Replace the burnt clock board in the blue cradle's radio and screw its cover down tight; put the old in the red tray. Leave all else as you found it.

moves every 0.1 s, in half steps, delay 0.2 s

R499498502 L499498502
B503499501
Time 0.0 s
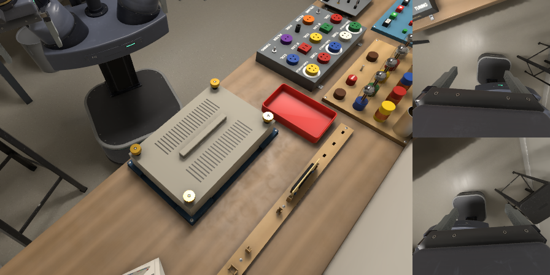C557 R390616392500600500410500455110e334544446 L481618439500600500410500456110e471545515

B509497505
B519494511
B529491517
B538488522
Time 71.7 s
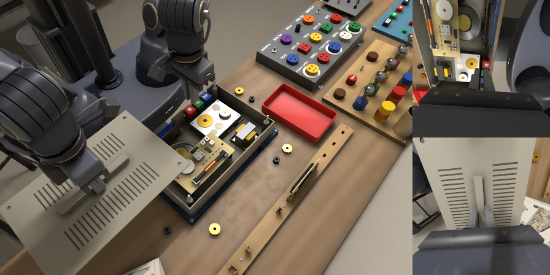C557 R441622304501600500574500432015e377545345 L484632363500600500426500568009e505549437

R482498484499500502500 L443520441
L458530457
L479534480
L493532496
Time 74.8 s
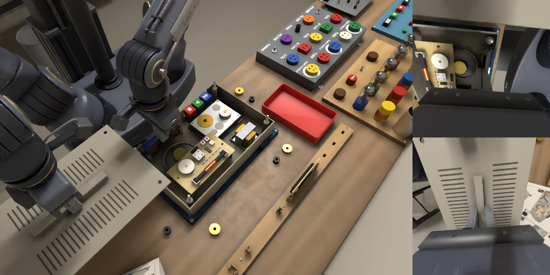C557 R434622297500600500574500432015e376545346 L468643346500600500426500568001e505555409

L502424504
L515430507
L534446510
L564468519
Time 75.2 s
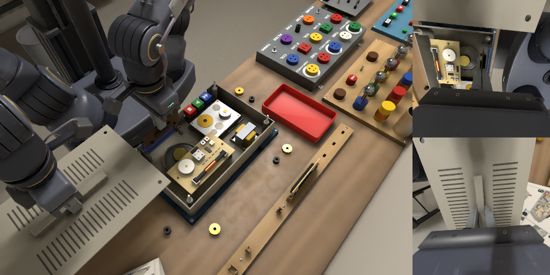C557 R434622297500600500574500432015e376545346 L469630347500600500426500568001e504553413

L588484525500498500500e522500552
L601494528499484497500e520500555
L607498529496466495500
L607500529495454492500
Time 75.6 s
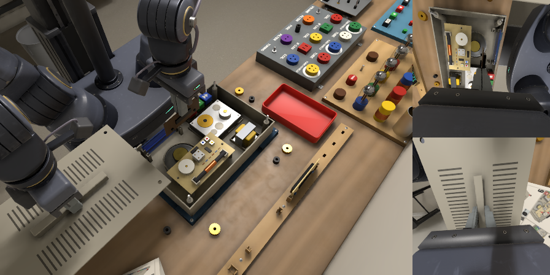C557 R434622297500600500574500432015e376545346 L484624351500600500425500566001e506551423

L609500530496446491500
L607498529496442491500
L609498530496442491500
L609498530497442489500
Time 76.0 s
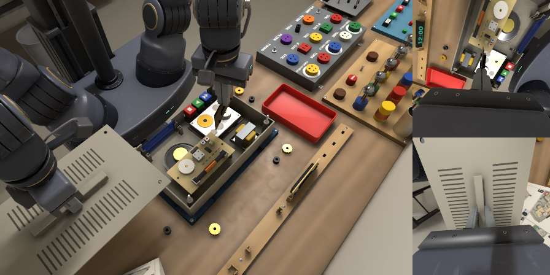C557 R434622297500600500574500432015e376545346 L508625357506600498407506535001e507550434

L609498530500442488500
L610498531502442489500
L606500531501444491500
L595506529502444489500
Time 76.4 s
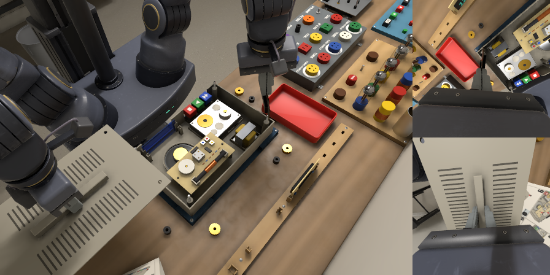C557 R435622297500600500574500432015e376545346 L535624364514599502402515486001e508550437

L585516527504442490500
L560538521504442490500
L537556516505444492500
L518552509504456493500
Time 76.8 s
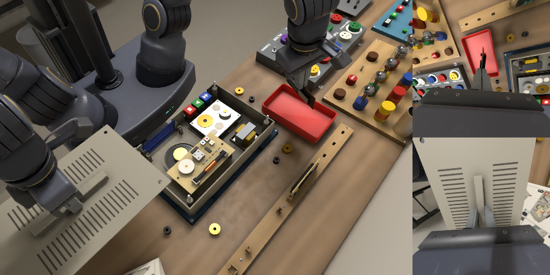C557 R435622297500600500574500432015e376545346 L552627370517598510415520451001e511552434

L505538503503470495500
L498518503502486497500
hold
L499498502
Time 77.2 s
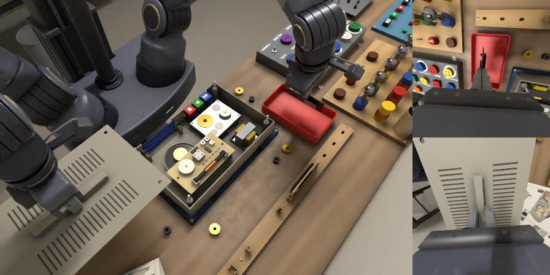C557 R435622297500600500574500432015e376545346 L556638371517597519434526429001e514555428

hold
L499500502e508504503
L499510502500498500500
L501522503
L499534502500498500500
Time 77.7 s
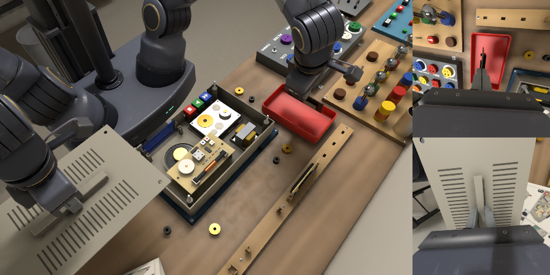C557 R435622297500600500574500432015e376545346 L556638371518597519434526429001e515556428

L499538502
L499530502
L499518502500500500512
L499508502
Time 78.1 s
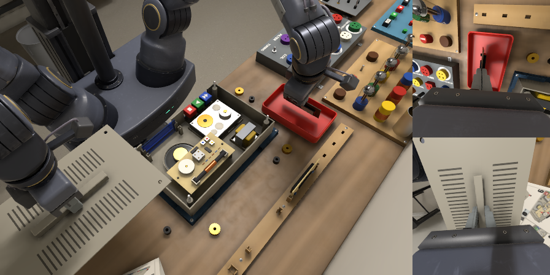C557 R435622297500600500574500432015e376545346 L556645371517597520435526428001e517557426

L499502502
hold
L497500501498500499505
L492502495
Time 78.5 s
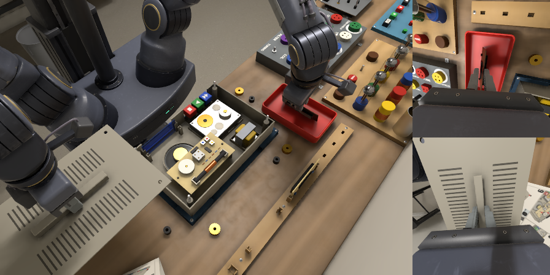C557 R435622297500600500574500432015e376545346 L556647371517597520435526428013e518558425

L487504487500500500504
L485512486
L487518487
L489520491
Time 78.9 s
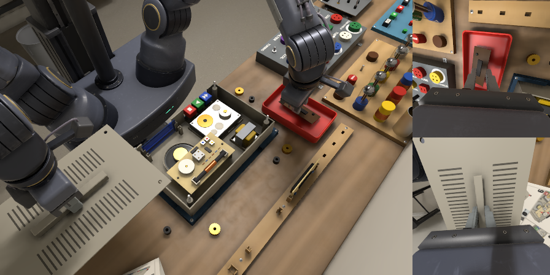C557 R435622297500600500574500432015e376545346 L554648370518597519436526428022e518558424

L491518492
L495510497
hold
hold
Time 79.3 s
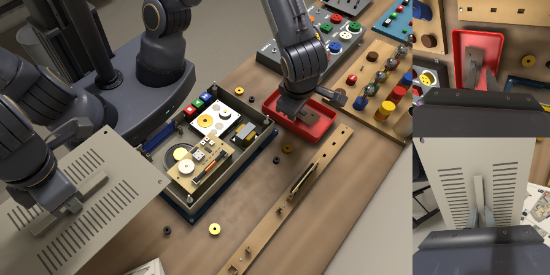C557 R435622297500600500574500432015e376545346 L552652367517597519436526428022e519560421

hold
L497496501
L497490498
L495476497
L497460498
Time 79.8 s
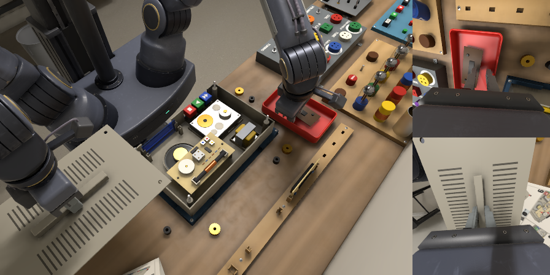C557 R435622297500600500574500432015e376545346 L552652367517597519436526428022e519560421

L499438494499504502500
L498424485499514502496
L497432463494544506500
L497454437494576510500
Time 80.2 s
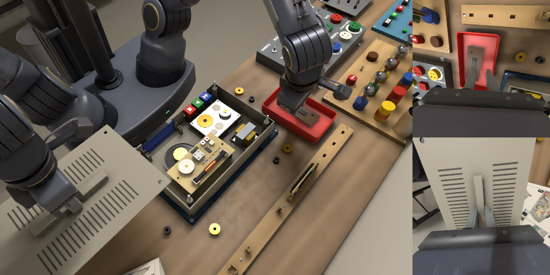C557 R435622297500600500574500432015e376545346 L552642365517597518434525430022e517558423

L496476408494590513500
L492492384495594516500e539548444
L490500376498594515500
L492502381499594513500
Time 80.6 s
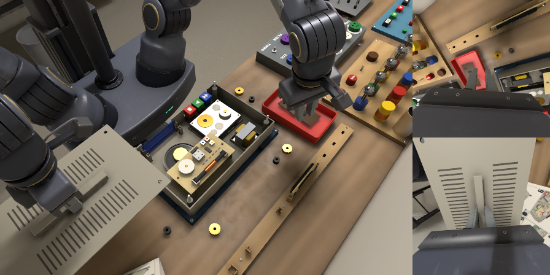C557 R434622297500600500574500432015e376545346 L551634349516599505405516475018e518559421

L490510392502596515500
L491518416504588512500
L492528448504572509500
L497528479503548507500
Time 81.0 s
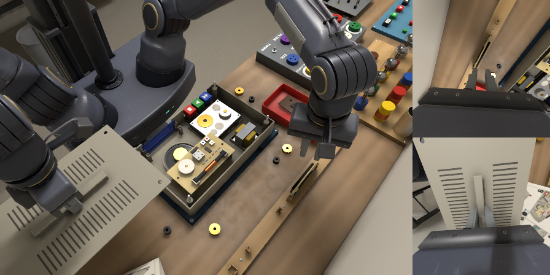C557 R435622297500600500574500432015e376545346 L549635324504600499410504543018e524573403

L499518497501524503500
hold
hold
hold
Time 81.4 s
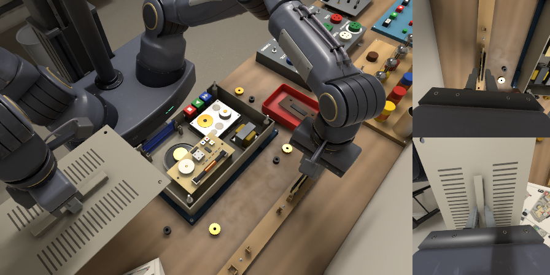C557 R434622297500600500574500432015e376545346 L549640319500600500427500568018e525582394

L499506502
L499514502
L499522502
L499524502500500500482
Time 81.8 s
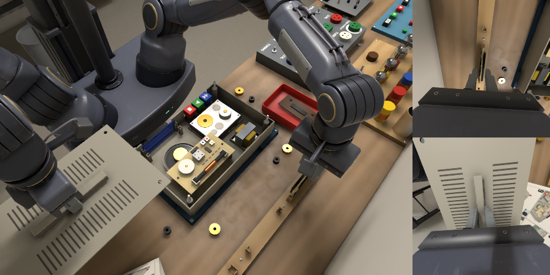C557 R434622297500600500574500432015e376545346 L548641319500600500427500568018e525582394

L499514502
hold
hold
hold
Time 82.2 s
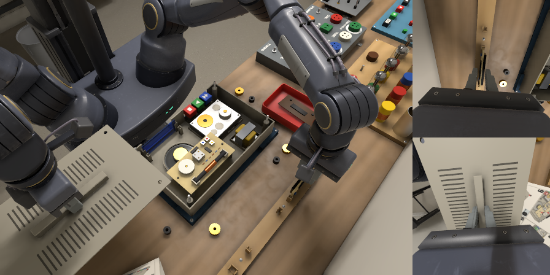C557 R435622297500600500574500432015e376545346 L548645319500600500427500568017e526583394

hold
hold
L499492502
L501484503
L499470502
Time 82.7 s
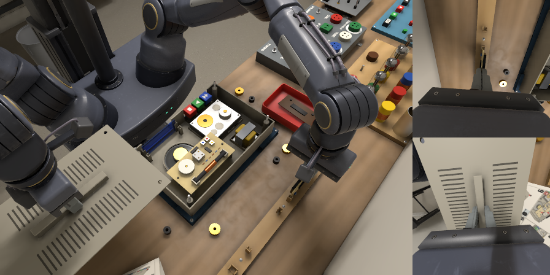C557 R434622297500600500574500432015e376545346 L548645319500600500427500568001e526583394

L498458503
L496442502
L491432506
L471440512
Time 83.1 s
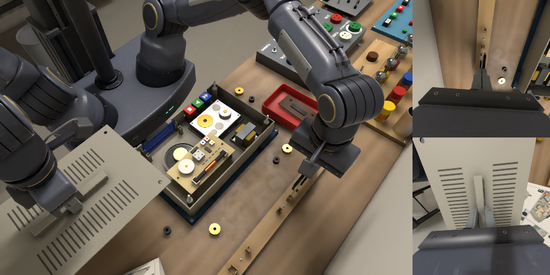C557 R434622297500600500574500432015e376545346 L548639319500600500427500568001e525581394

L444458522e492466528
L415478530e494458543
L398492538
L389498542
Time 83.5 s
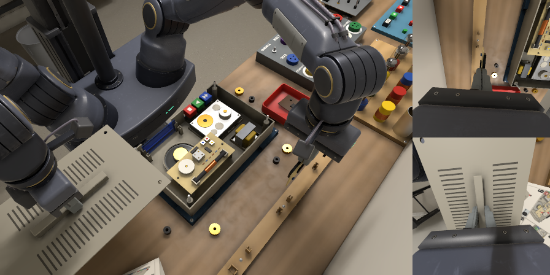C557 R434623297500600500573500432015e376545346 L540627322500600500427500568001e521573400

L386498542
L389498542
L387498540
L387498540
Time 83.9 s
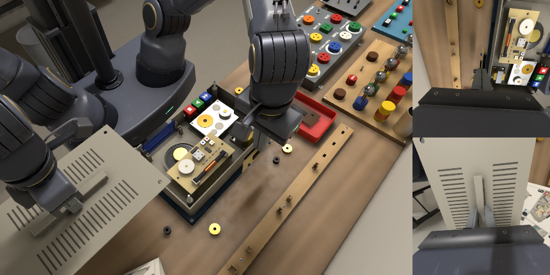C557 R434622297500600500574500432015e376545346 L519627329500600500427501568001e518565408

L389498542e476476516
L390498540
L390498540
L398504538
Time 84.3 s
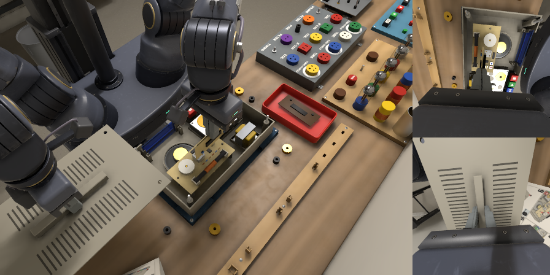C557 R434622297500600500574500432015e376545346 L495627337500600500427501568001e512557413

L409512533
L437528525
L465542514
L490540505
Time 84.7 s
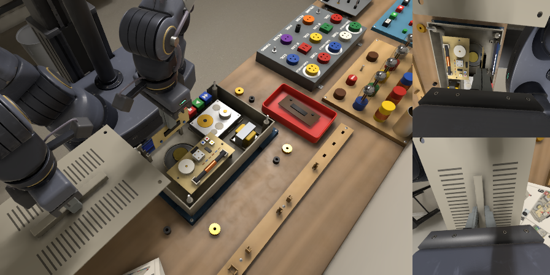C557 R434622297500600500574500432015e376545346 L473628345500600500426501568001e506553414

L498530503
L501516503
hold
hold
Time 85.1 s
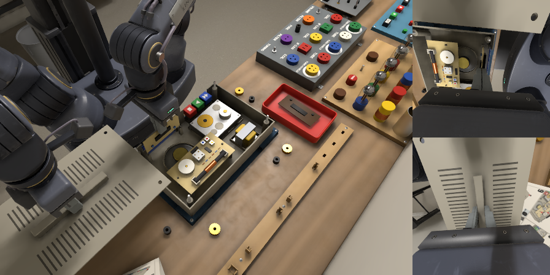C557 R435622297500600500574500432015e376545346 L468637346500600500427500568001e505554411

hold
hold
L499502502
L499506502
L499510502
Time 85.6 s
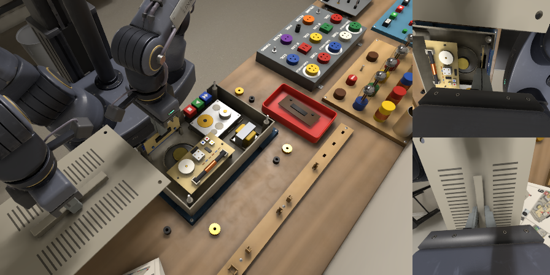C557 R434622297500600500574500432015e376545346 L468637346500600500427500568001e505554411

L499510502
L499510502
L499510502
L499510502
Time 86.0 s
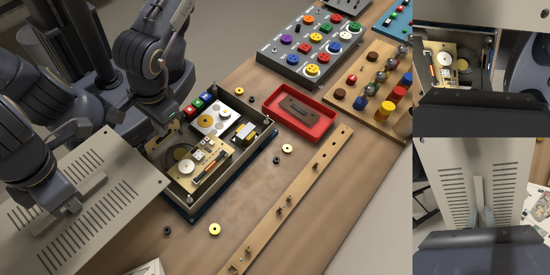C557 R434622297500600500574500432015e376545346 L468640346500600500427500568001e505555410

L499510502
L499510502
L499510502
L499510502
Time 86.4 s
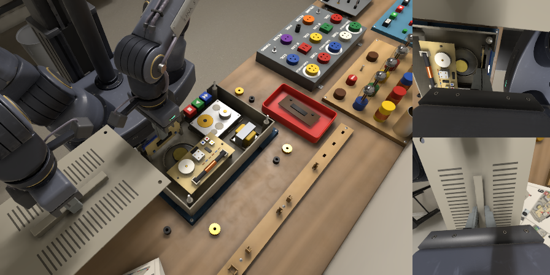C557 R434622297500600500574500432015e376545346 L468643346500600500427500568001e506555409

L499510502
L499510502
L499510502500500500500
L499510502
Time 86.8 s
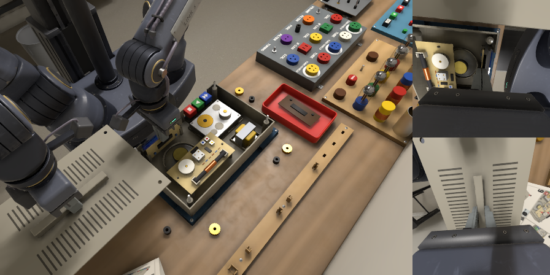C557 R434622297500600500574500432015e376545346 L468645346500600500427500568001e506556408

hold
L499498502
hold
hold
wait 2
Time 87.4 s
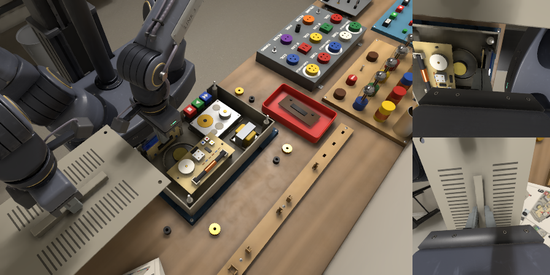C557 R434622297500600500574500432015e376545346 L468646346500600500427500568001e506556407

hold
L499498502500500500510
L499498502500500500508
L499488502
R502498504 L501474503
R510498514 L504454505
R524496527 L509442508
R543496548 L526444519
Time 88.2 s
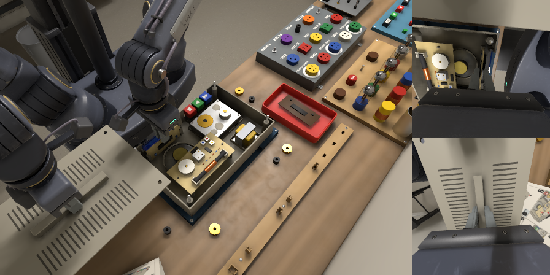C557 R435622297500600500573500432015e376545346 L468643346500600500427500568008e506555408

R560498566 L547456530
R573498579 L570470543
R577496581 L585482553
R577498581 L590488556
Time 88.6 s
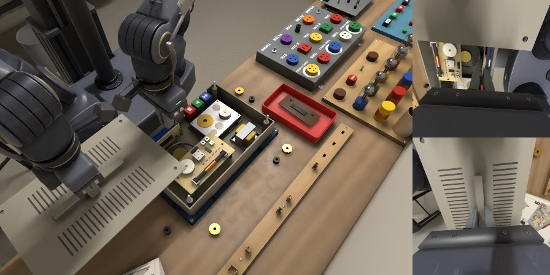C557 R445623309500600500573500432015e379545343 L476632351500600500427500568008e506551422

R578498582 L593490558
R576498578 L590492556
R578498579 L592492557
R579500580 L593492558
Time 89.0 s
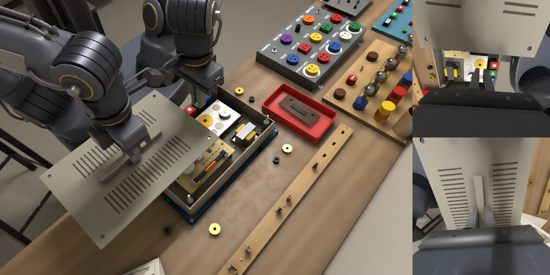C557 R460622324500600500573500432015e386545338 L493629361500600500427500568008e506550436

R578502575 L592490557
R577508562 L588490555
R571518545 L578492549
R563532520 L558494536
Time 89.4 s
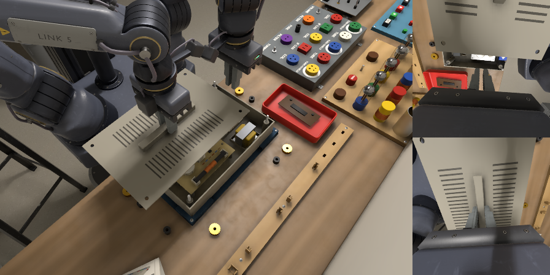C557 R479623343500600500573500432015e406546333 L515627375500600500427500568008e501548450

R551542501 L536496522
R530542493 L514496511
R509532496 L502498504
R498518499 L497498501498500499500
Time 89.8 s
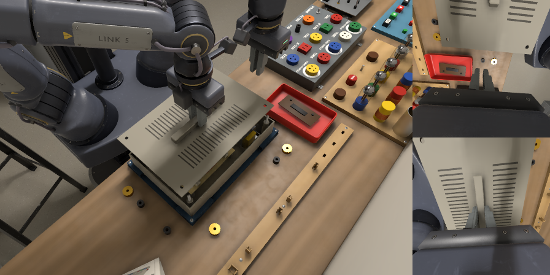C557 R492631346500600500574500432015e420549331 L527627382500600500427500568008e499548453

hold
hold
hold
hold
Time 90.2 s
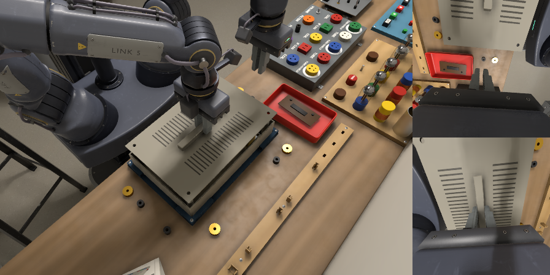C557 R493635346500600500574500432015e421550331 L527626382500600499427500568008e499547453

hold
R497496498 L497498498
hold
hold
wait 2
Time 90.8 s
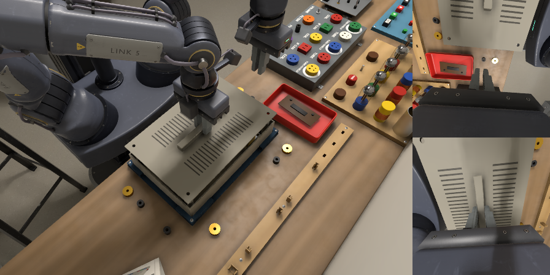C557 R493635346500600500574500432015e420550331 L527626382500600499427500568008e499547453

R499502502
R499506502
R497508501
R498508499
R498508499
R497508501
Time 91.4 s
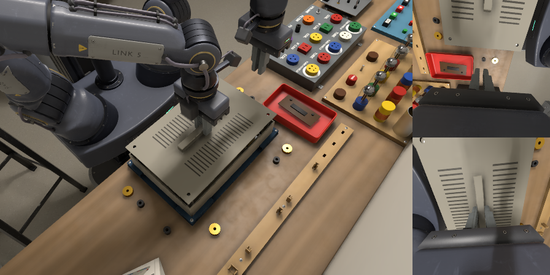C557 R493636346500600500574500432015e421550331 L527626382500600499427500568008e499547453

R497508501
R497510501
R499510502
R499508502
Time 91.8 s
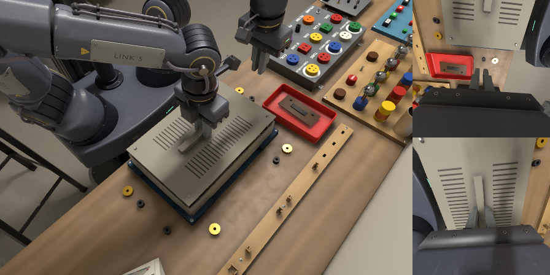C557 R493638346500600500574500432015e422550330 L527626382500600499427500568008e499547453

R498508499
R498510499
R497510501
R497506501
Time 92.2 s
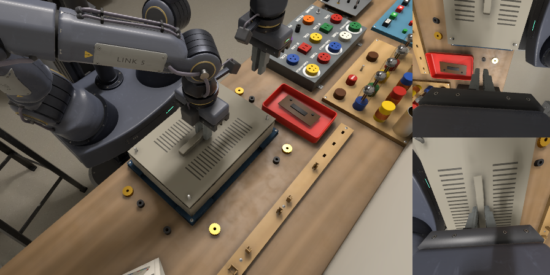C557 R493641346500600500574500432015e423551330 L527626382500600499427500568008e499547453

hold
hold
R497502501500500500516 L504504472500488500500
R497498501 L509508440500476500500
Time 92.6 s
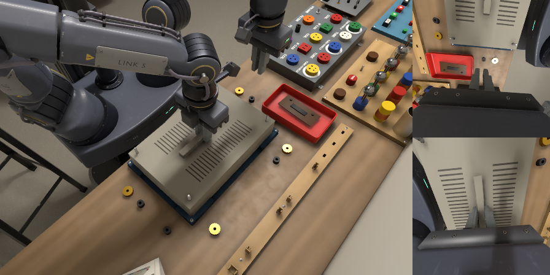C557 R493642346500600500573500432015e423551330 L527626382500600499427500568008e499547453

R500480500 L516512418502470501500
R498460499500502500500 L517512409500470500500e567534424
R493456489500512500500 L517514405500472500500
R485464472500522500500 L517514402500472500519
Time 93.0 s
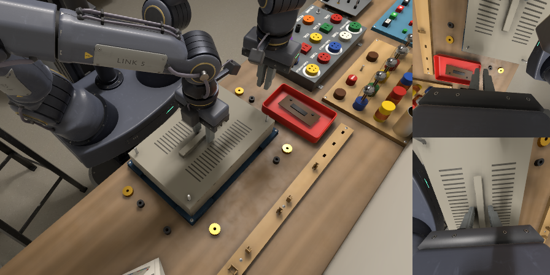C557 R493640346500600500573500432031e423551330 L530629369499600500416499554008e508551444

R475480442500528500500 L518514403499470497500
R465490417500530500500 L517512409498470499500
R457496402500530500500 L513512423498472499500
R455498399500530500495 L510516443498472499500
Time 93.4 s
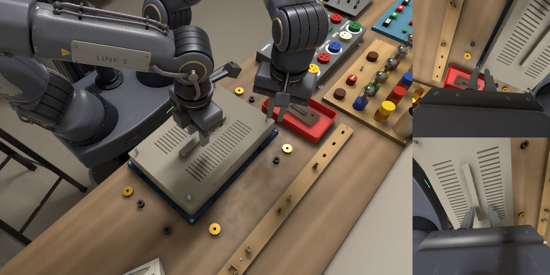C557 R488634334500600500559500419031e414549329 L535632345500600500405499532026e520561421

R457498400500528500500 L506532464498472499500
R459498404499528502500 L504552479498472499500
R461500405499528502500 L501570491500470500500
R464504414498528499500 L498576499500472500500
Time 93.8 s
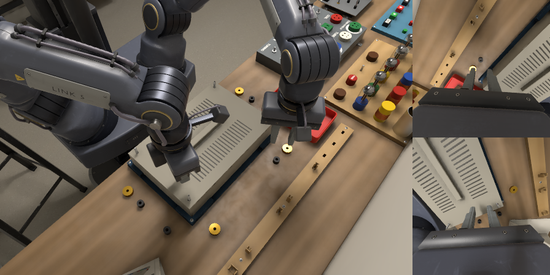C557 R479633312500600500540500408026e407549327 L536640336500600500401500511027e521566411

R470520434498528499500 L499558502500482500500
R479540454499528502500 L499534502498492499500
R488564471499528502500 L501516503498496499500
R493580484498528499500
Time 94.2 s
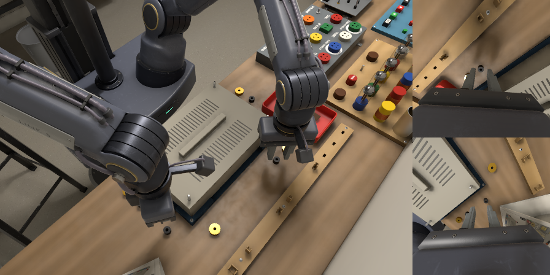C557 R473638296500600500519500402026e406550324 L536652335500600500400500497027e523568408

R496566495498520499500
R497540501500510500500
R500520504
hold
